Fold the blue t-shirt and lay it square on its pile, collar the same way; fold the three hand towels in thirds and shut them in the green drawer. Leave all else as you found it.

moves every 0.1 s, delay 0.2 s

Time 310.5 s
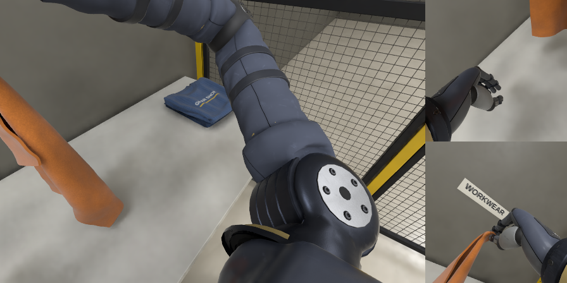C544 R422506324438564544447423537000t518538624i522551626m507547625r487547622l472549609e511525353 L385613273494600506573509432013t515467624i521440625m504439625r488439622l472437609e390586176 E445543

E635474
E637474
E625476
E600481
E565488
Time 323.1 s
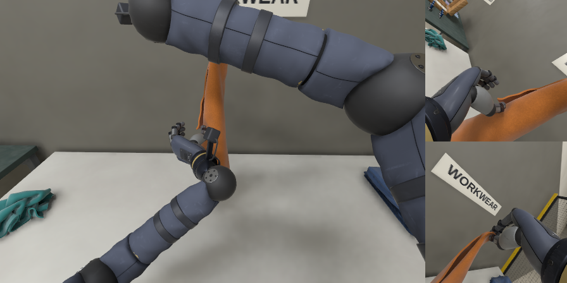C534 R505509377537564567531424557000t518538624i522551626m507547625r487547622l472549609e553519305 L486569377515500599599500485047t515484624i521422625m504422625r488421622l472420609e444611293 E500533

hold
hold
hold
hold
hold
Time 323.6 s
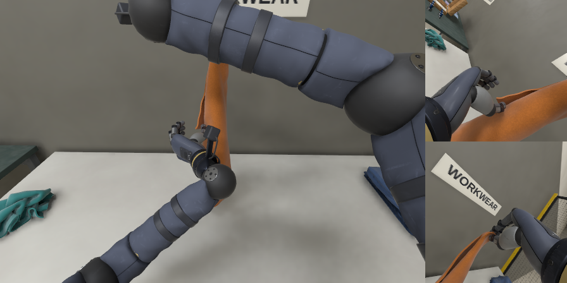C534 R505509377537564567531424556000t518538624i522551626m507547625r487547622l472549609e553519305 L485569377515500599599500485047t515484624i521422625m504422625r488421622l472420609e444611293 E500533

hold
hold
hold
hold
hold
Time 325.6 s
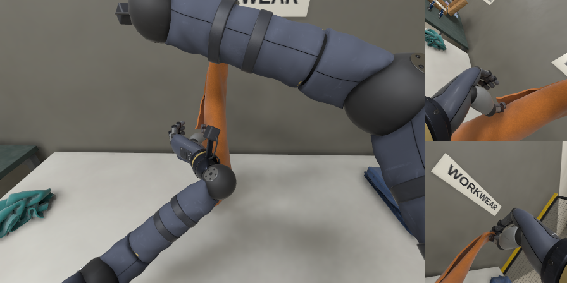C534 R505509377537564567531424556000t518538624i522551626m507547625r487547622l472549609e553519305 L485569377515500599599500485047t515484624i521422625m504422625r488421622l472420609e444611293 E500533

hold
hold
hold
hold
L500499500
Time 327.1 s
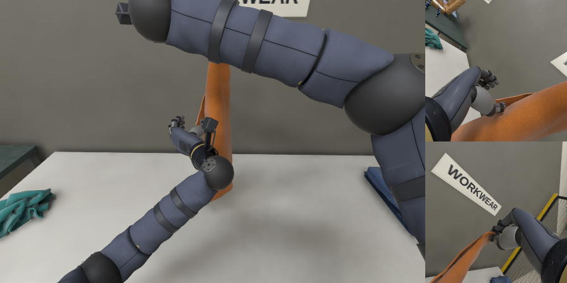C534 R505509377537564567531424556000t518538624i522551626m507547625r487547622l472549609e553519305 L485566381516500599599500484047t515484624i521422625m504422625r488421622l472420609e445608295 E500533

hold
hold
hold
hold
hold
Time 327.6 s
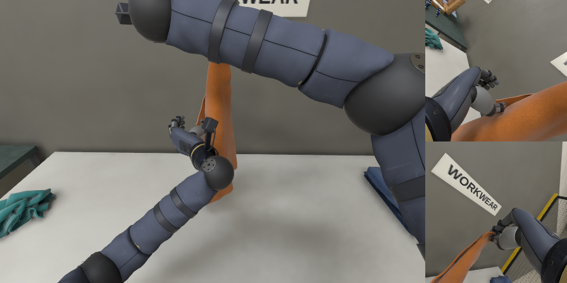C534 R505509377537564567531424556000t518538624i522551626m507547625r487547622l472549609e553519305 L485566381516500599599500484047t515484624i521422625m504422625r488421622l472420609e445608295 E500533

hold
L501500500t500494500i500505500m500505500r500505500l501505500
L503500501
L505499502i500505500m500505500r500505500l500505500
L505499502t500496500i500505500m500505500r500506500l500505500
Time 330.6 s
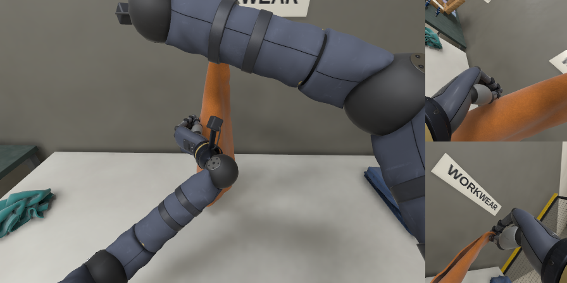C534 R505509377537564567531424556000t518538624i522551626m507547625r487547622l472549609e553519305 L487566382516500599599500484000t515453623i522448626m504453625r488453622l472451609e447608295 E500533

Lm503510494
hold
hold
hold
hold
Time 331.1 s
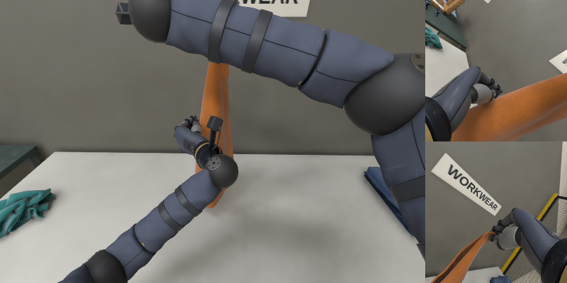C534 R505509377537564567531424556000t518538624i522551626m507547625r487547622l472549609e553519305 L487566382516500599599500484000t513449623i522450626m503454625r488453622l472451609e447608295 E500533

hold
hold
hold
hold
hold
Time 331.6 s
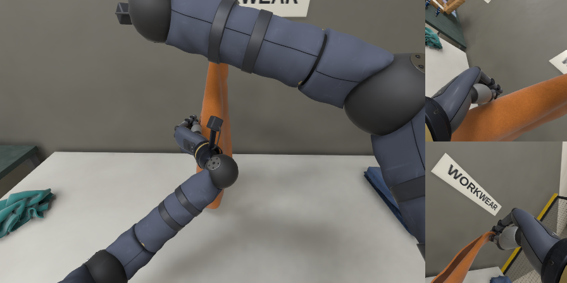C534 R505509377537564567531424556000t518538624i522551626m507547625r487547622l472549609e553519305 L487566382516500599599500484000t513449623i522450626m503454625r488453622l472451609e447608295 E500533

hold
hold
hold
hold
hold
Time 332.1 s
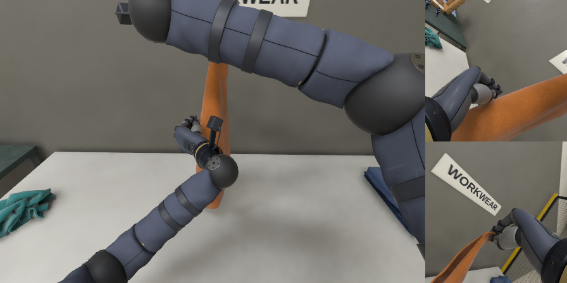C534 R505509377537564567531424556000t518538624i522551626m507547625r487547622l472549609e553519305 L487566382516500599599500484000t513449623i522450626m503454625r488453622l472451609e447608295 E500533

hold
hold
hold
hold
hold
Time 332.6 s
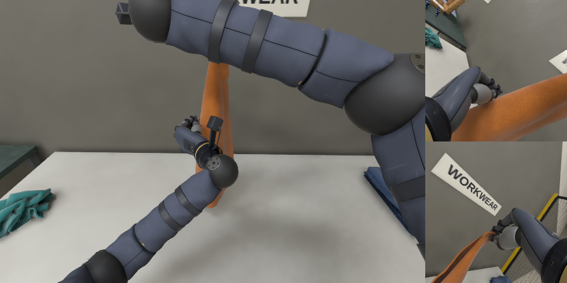C534 R505509377537564567531424556000t518538624i522551626m507547625r487547622l472549609e553519305 L487566382516500599599500484000t513449623i522450626m503454625r488453622l472451609e447608295 E500533

hold
hold
hold
hold
hold
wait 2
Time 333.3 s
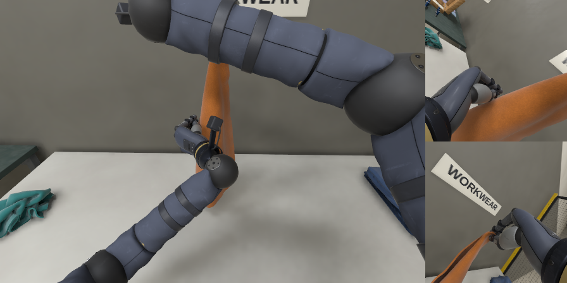C534 R505509377537564567531424556000t518538624i522551626m507547625r487547622l472549609e553519305 L487566382516500599599500484000t513449623i522450626m503454625r488453622l472451609e447608295 E500533

hold
hold
hold
L495502498500501499500t506470483i496520490m502508495r499498500l500499500
L490503497500503499500t504491494i499505497m501496499r499492501l498491502e484504497
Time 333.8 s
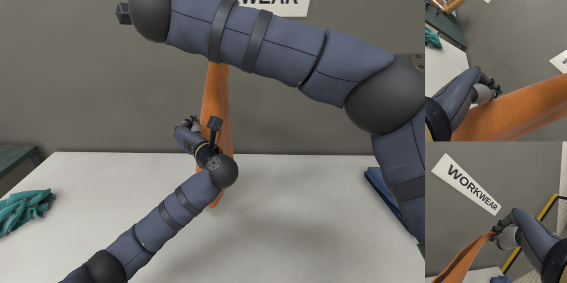C534 R505509377537564567531424556000t518538624i522551626m507547625r487547622l472549609e553519305 L487566382516500599599500484000t513449623i522450626m503454625r488453622l472451609e447608295 E500533

L486505496500506500500t502520502i500484501m500476502r499475501l498475502
L485507495500507500500t501537502i499473500m500471501r500473500l500472500
L487509496500507500500i499478500r500475499
L490509497500507500500t500523500i498483499m501486499r501488499l502492499
L494511499500507500500m501493499r501494499l501494499
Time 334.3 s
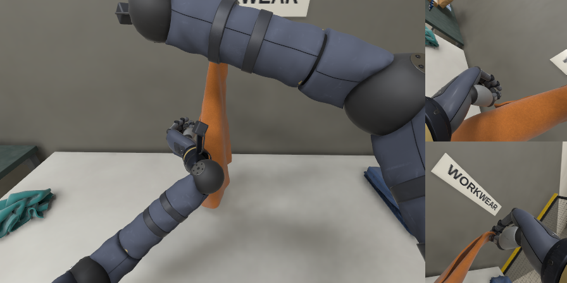C534 R505509377537564567531424557000t518538624i522551626m507547625r487547622l472549609e554519305 L482568381523500597597499477013t515464624i523437626m503435626r487432623l470430612e439611293 E500533

L497512500500508500500
L499513500500508500500t500501500
L500513500501508500500
L502511501500507500500e487501494
L503508501500505500500e491499498
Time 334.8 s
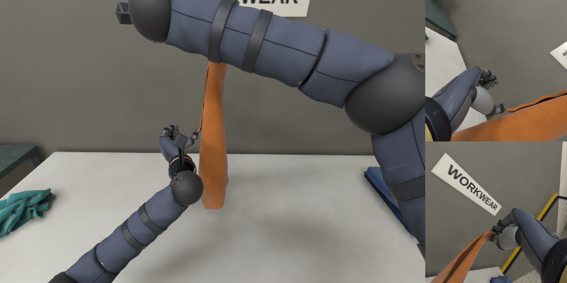C534 R505509377537564567531424557000t518538624i522551626m507547625r487547622l472549609e553519305 L480575380537500593593499463052t515487624i521420625m504420625r488419621l472418610e429614287 E500533

hold
R500500500 L501502500
L500500500
hold
hold
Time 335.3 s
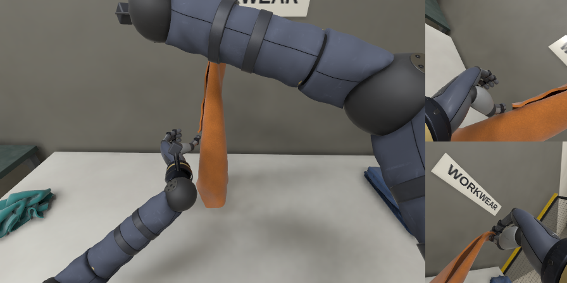C534 R505509377537564567531424557000t518538624i522551626m507547625r487547622l472549609e553519305 L481578380544500590590500456052t515487624i521420625m504420625r488419621l472417609e425615285 E500533

hold
hold
hold
hold
hold
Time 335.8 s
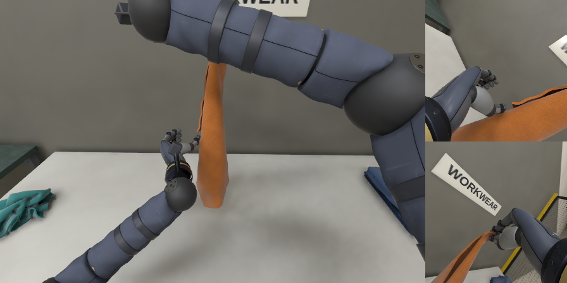C534 R505509377537564567531424556000t518538624i522551626m507547625r487547622l472549609e553519305 L481578380544500590590500456052t515487624i521420625m504420625r488419621l472417609e425615285 E500533

hold
hold
hold
hold
hold
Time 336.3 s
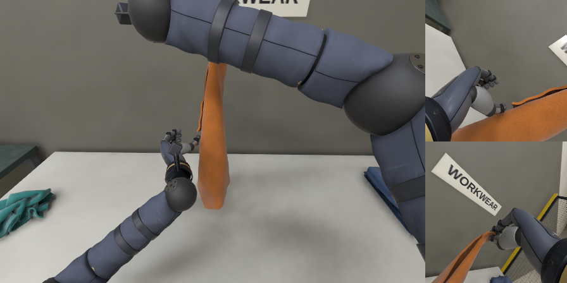C534 R505509377537564567531424556000t518538624i522551626m507547625r487547622l472549609e553519305 L481578380544500590590500456052t515487624i521420625m504420625r488419621l472417609e425615285 E500533

hold
hold
hold
hold
hold
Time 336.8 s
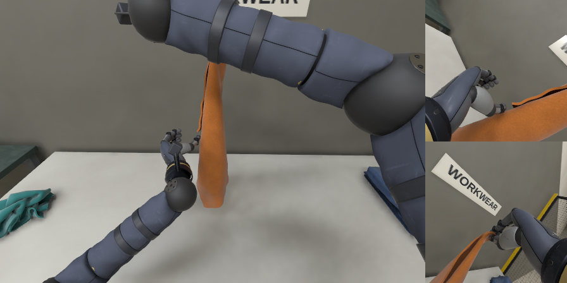C534 R505509377537564567531424556000t518538624i522551626m507547625r487547622l472549609e553519305 L481578380544500590590500456052t515487624i521420625m504420625r488419621l472417609e425615285 E500533

hold
hold
hold
hold
hold
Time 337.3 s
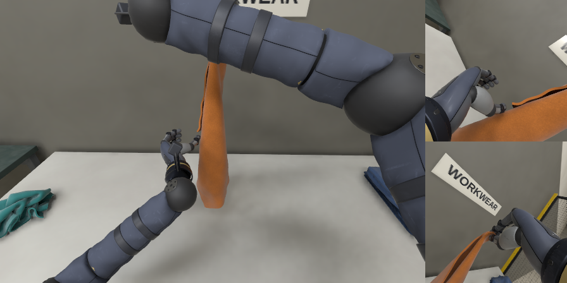C534 R505509377537564567531424556000t518538624i522551626m507547625r487547622l472549609e553519305 L481578380544500590590500456052t515487624i521420625m504420625r488419621l472417609e425615285 E500533

hold
L503499499500499500500
L505499499500498500500
L508498498500497500500
L510498498500496500500
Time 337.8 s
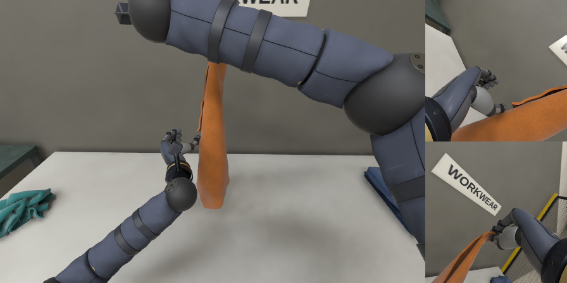C534 R505509377537564567531424556000t518538624i522551626m507547625r487547622l472549609e553519305 L481578380543500590590500457052t515487624i521420625m504420625r488419621l472417609e426615286 E500533

L512498498500496500500
L511498498500496501500
L511498497500496501500
L510498497500497500500
L508498498500497500500
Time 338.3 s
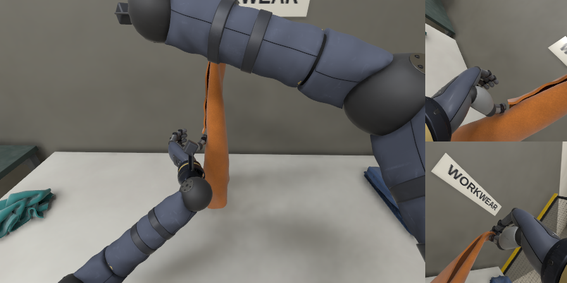C534 R505509377537564567531424556000t518538624i522551626m507547625r487547622l472549609e553519305 L487577379536500593593500464052t515487624i521420625m504420625r488419621l472417609e435615288 E500533

L506499499500498500500
hold
hold
hold
hold
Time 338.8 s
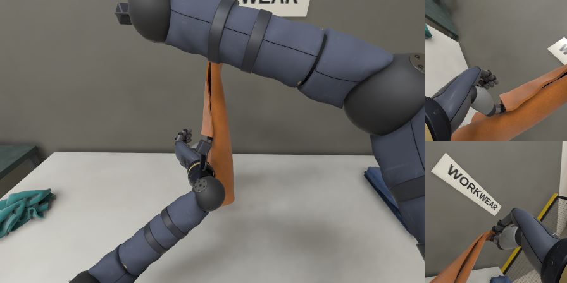C534 R505509377537564567531424556000t518538624i522551626m507547625r487547622l472549609e553519305 L490577379533500594594500467052t515487624i521420625m504420625r488419621l472417609e439615288 E500533

hold
hold
hold
hold
hold
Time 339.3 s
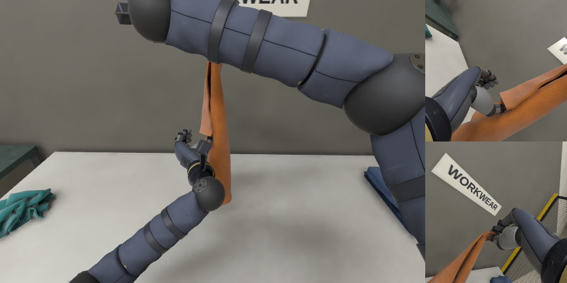C534 R505509377537564567531424556000t518538624i522551626m507547625r487547622l472549609e553519305 L490577379533500594594500467052t515487624i521420625m504420625r488419621l472417609e439615288 E500533

hold
hold
hold
hold
hold
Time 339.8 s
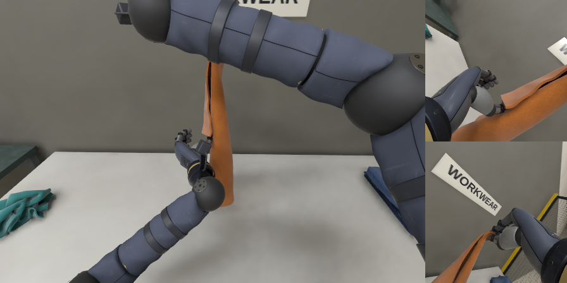C534 R505509377537564567531424556000t518538624i522551626m507547625r487547622l472549609e553519305 L490577379533500594594500467052t515487624i521420625m504420625r488419621l472417609e439615288 E500533

hold
hold
hold
hold
hold
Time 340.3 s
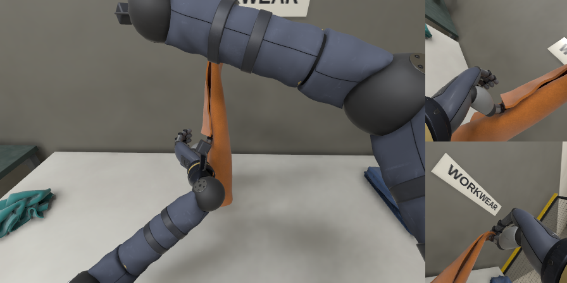C534 R505509377537564567531424556000t518538624i522551626m507547625r487547622l472549609e553519305 L490577379533500594594500467052t515487624i521420625m504420625r488419621l472417609e439615288 E500533

hold
hold
hold
hold
hold
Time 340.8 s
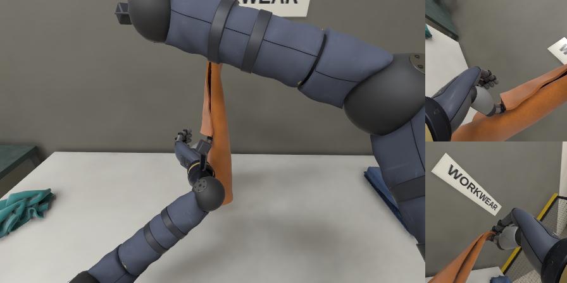C534 R505509377537564567531424556000t518538624i522551626m507547625r487547622l472549609e553519305 L490577379533500594594500467052t515487624i521420625m504420625r488419621l472417609e439615288 E500533

hold
hold
hold
hold
hold
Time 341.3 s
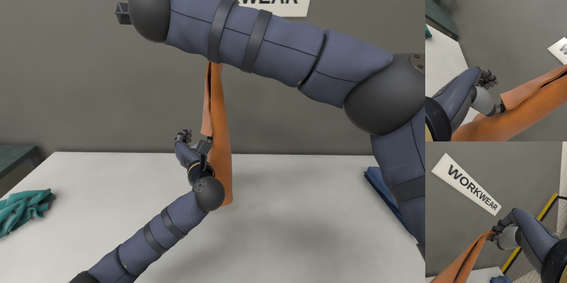C534 R505509377537564567531424556000t518538624i522551626m507547625r487547622l472549609e553519305 L490577379533500594594500467052t515487624i521420625m504420625r488419621l472417609e439615288 E500533

hold
hold
hold
hold
hold
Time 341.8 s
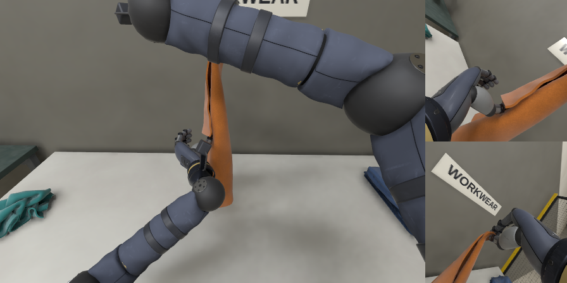C534 R505509377537564567531424556000t518538624i522551626m507547625r487547622l472549609e553519305 L490577379533500594594500467052t515487624i521420625m504420625r488419621l472417609e439615288 E500533

hold
hold
hold
hold
hold
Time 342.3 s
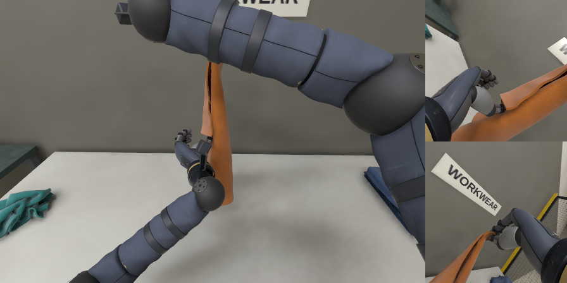C534 R505509377537564567531424556000t518538624i522551626m507547625r487547622l472549609e553519305 L490577379533500594594500467052t515487624i521420625m504420625r488419621l472417609e439615288 E500533

hold
hold
hold
L500497498500499500500e500497503
L500495497500497500500
L500493496500496500500
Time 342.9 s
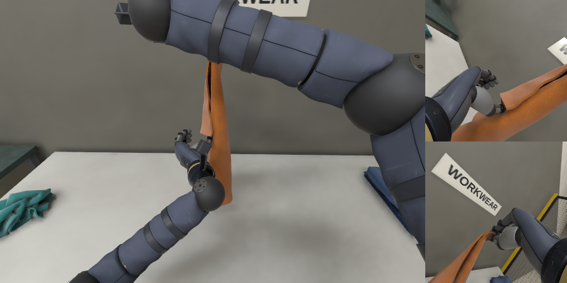C534 R505509377537564567531424556000t518538624i522551626m507547625r487547622l472549609e553519305 L490576378533500595595500467052t515487624i521420625m504420625r488419621l472417609e439615289 E500533

L500492496500496500500
L500491496500496500500
L499490496500495500500
L498491496500495500500
L499492496500496500500
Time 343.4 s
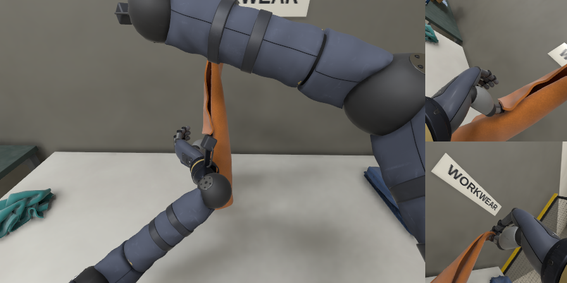C534 R505509377537564567531424556000t518538624i522551626m507547625r487547622l472549609e553519305 L489573377526500597597500474052t515487624i521420625m504420625r488419621l472417609e442614290 E500533

L499493497500497500500
L499495498500497500500
hold
L500499499
hold
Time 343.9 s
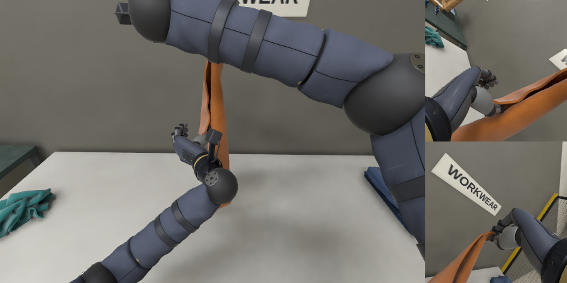C534 R505509377537564567531424556000t518538624i522551626m507547625r487547622l472549609e553519305 L488569375519500598598500481052t515487624i521420625m504420625r488419621l472417609e445612291 E500533

hold
hold
hold
hold
hold
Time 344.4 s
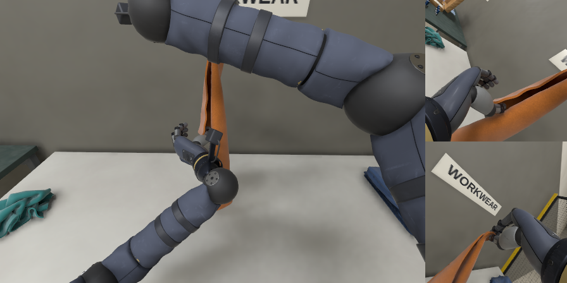C534 R505509377537564567531424556000t518538624i522551626m507547625r487547622l472549609e553519305 L488569375519500598598500481052t515487624i521420625m504420625r488419621l472417609e445612291 E500533

hold
hold
hold
hold
hold
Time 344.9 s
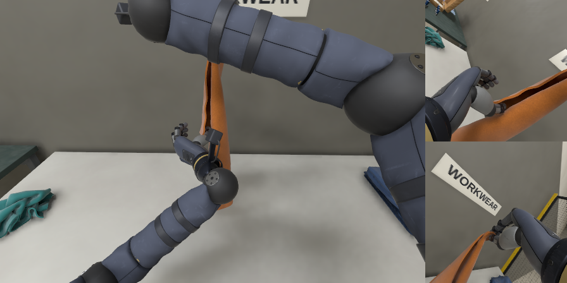C534 R505509377537564567531424556000t518538624i522551626m507547625r487547622l472549609e553519305 L488569375519500598598500481052t515487624i521420625m504420625r488419621l472417609e445612291 E500533

hold
hold
hold
hold
hold
hold
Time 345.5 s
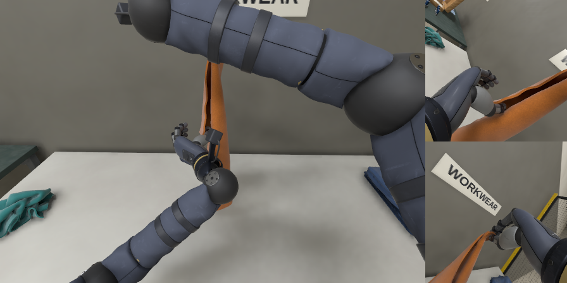C534 R505509377537564567531424556000t518538624i522551626m507547625r487547622l472549609e553519305 L488569375519500598598500481052t515487624i521420625m504420625r488419621l472417609e445612291 E500533

hold
hold
hold
hold
hold
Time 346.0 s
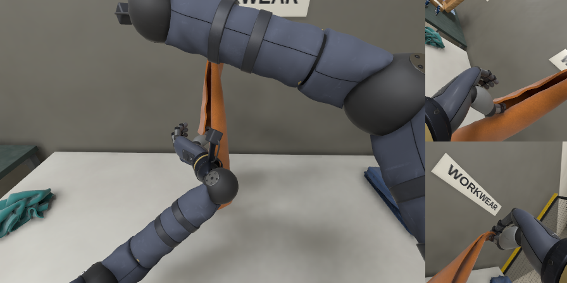C534 R505509377537564567531424556000t518538624i522551626m507547625r487547622l472549609e553519305 L488569375519500598598500481052t515487624i521420625m504420625r488419621l472417609e445612291 E500533

hold
hold
hold
L501500499t500495500i500504500m500504500r500504500l501503500
L502500498t500494500i500505500m500505500r500505500l501504500
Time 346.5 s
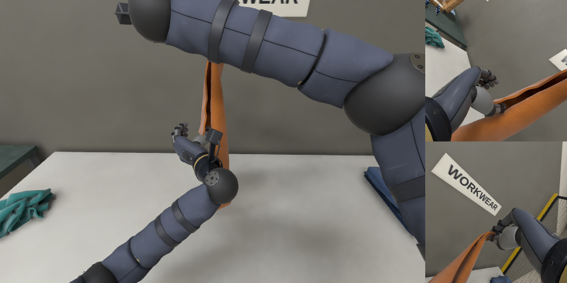C534 R505509377537564567531424556000t518538624i522551626m507547625r487547622l472549609e553519305 L488569375519500598598500481052t515487624i521420625m504420625r488419621l472417609e445612291 E500533

L503500497i500505500m500505500r500505500l500504500
L504500497t500496500i500505500m500505500r500505500l500504500
L504500497t500496500i500505500m500505500r500505500l500504500
L504501497t500496500i500505500m500505500r500505500l500504500
L504501496t500496500i500505500m500505500r500505500l500504500
